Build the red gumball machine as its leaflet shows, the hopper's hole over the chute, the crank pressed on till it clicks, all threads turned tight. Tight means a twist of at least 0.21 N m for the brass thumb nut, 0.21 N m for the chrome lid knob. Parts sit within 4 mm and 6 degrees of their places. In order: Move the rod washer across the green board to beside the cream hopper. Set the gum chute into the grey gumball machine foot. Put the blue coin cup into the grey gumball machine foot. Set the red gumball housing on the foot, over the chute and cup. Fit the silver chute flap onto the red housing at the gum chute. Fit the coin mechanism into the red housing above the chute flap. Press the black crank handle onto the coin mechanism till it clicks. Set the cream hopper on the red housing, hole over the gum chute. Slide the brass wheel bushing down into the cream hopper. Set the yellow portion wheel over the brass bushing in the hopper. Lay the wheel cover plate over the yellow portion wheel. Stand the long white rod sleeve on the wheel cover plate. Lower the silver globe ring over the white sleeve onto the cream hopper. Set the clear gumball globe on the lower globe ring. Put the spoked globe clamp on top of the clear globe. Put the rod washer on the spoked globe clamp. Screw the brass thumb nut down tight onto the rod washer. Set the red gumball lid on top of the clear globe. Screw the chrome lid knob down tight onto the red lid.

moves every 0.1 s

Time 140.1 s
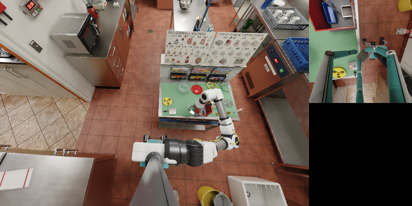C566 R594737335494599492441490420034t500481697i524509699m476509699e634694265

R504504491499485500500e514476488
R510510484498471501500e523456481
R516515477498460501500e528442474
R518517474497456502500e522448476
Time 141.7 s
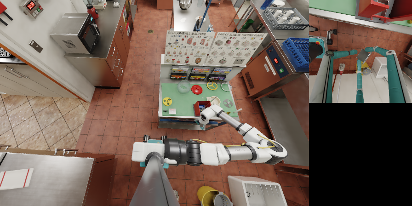C566 R618759306522597494591477466034t500481697i524509699m476509699e646644249

R519517475500455497500
R520517477501455497500
R520516482501455497500
R520513489501454497500
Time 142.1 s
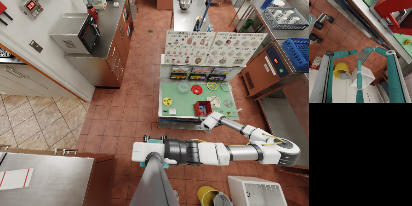C566 R625765301526596507595474515034t500481697i524509699m476509699e644629250

R517510497501454496500
R515507504502454496500
R513504510502455496500
R511502514502455497500
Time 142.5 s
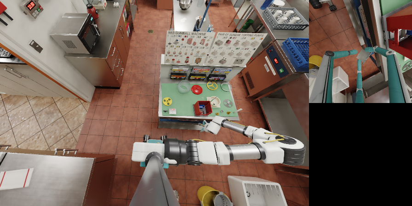C566 R631767303522595521575469559034t500481697i524509699m476509699e642621251

R509499519503455497500
R509499521503454497500
R508499525504454497500e491486528
R509501527504456497500
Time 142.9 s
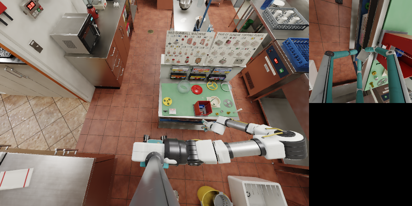C566 R633767310513594532541466585034t500481697i524509699m476509699e640616257

R507505529504465498500
R505508528503476499500
R503507520
hold
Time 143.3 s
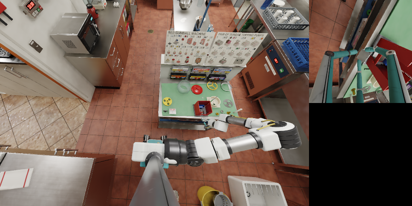C566 R634770320502593538510462592034t500481697i524509699m476509699e638615266

R499500503
hold
R498498499500500500500
hold
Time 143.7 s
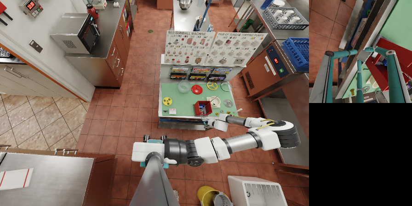C566 R635770320502592538510462592034t500481697i524509699m476509699e638616267

hold
hold
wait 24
R498499501
R498498503500499499500
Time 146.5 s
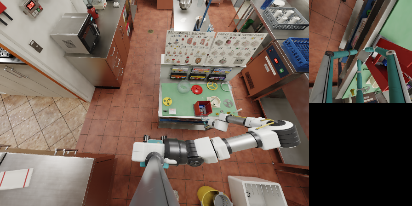C566 R634770321502593538510462592034t500481697i524509699m476509699e638616268

R497498505500498499500
R497497505
R496497505501498499500
R496497505501498499500
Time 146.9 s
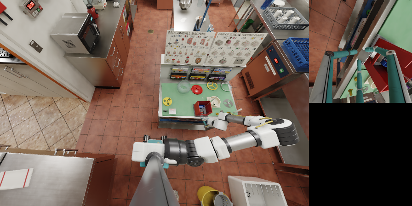C566 R634769322502593538508462592034t500481697i524509699m476509699e637615269

R496497506
R497497506500498500500
R497497506500498499500
R497497506
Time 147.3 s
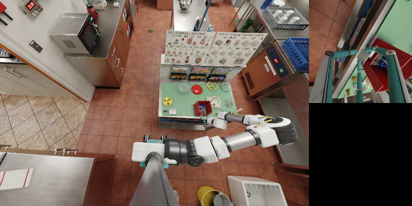C566 R633769325502592538505462592034t500481697i524509699m476509699e636615271

R496497505501498499500
R496497505
R496497506501498500500
R496497506500498499500
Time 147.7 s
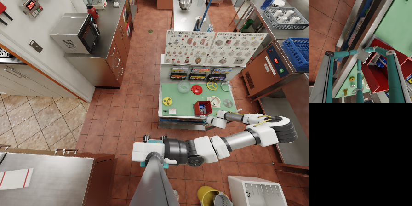C566 R632769327502592539504461592034t500481697i524509699m476509699e636615272

R497497506500498499500
R497498506500498499500
R497499504
R498500503
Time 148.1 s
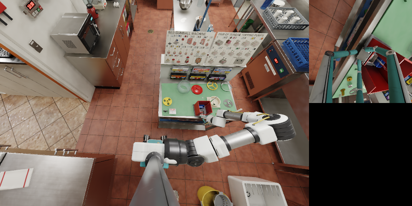C566 R632768329502592539501461592034t500481697i524509699m476509699e635615275

R498502501500499500500
R499504500
R499504500
hold
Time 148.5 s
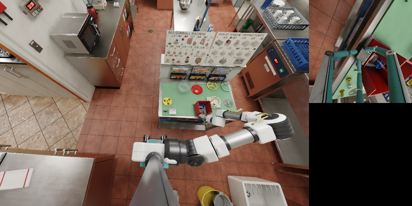C566 R632770329501592539500461592034t500481697i524509699m476508698e636616276

hold
R498499499
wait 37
Rt500499500i488498497m512499497
Rt500495501i493501499m507502499
